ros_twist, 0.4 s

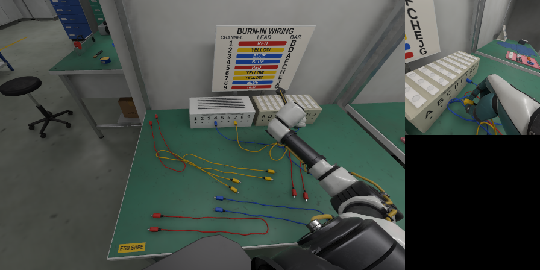R 445 -643 920, 46 -14 -88, -15 -99 8, 2, tips 17 34 124, 16 57 125, 7 45 63, -10 43 56, -22 42 51. Base. Head -25 44. Camera 86 -41 1435, 62 -30 -73, -42 -91 2

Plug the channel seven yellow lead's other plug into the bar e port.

twist: {linear: {x: 0.009, y: -0.155, z: -0.074}, angular: {x: 0.08, y: -0.27, z: -0.41}}
gripper: {position: 0.000}
thumb: {thumb_x: 0.001, thumb_y: 0.016, thumb_z: -0.008}
index: {index_x: 0.003, index_y: -0.016, index_z: -0.008}
middle: {middle_x: 0.000, middle_y: 0.000, middle_z: 0.000}
ring: {ring_x: 0.000, ring_y: 0.000, ring_z: 0.000}
little: {little_x: 0.000, little_y: 0.000, little_z: 0.000}
cmd_vel: {linear: {x: 0.000, y: 0.000}, angular: {z: 0.000}}
head: {pan: 0.00, tilt: 0.00}
